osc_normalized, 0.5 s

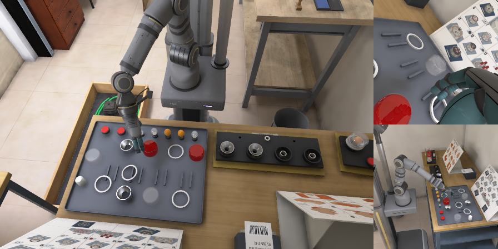R 453 -116 972, 0 1 -100, 96 27 0, 59, tips 13 3 105, 20 75 106, 5 75 105. Base. Camera 871 110 1735, -55 -8 -83, -10 99 -3

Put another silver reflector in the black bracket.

[-0.027, -0.232, -0.220, 0.000, 0.000, 0.000, -0.47, 0.000, 0.000, 0.000, 0.000, 0.000, 0.000, 0.000, 0.000, 0.000, 0.000, 0.000, 0.000]
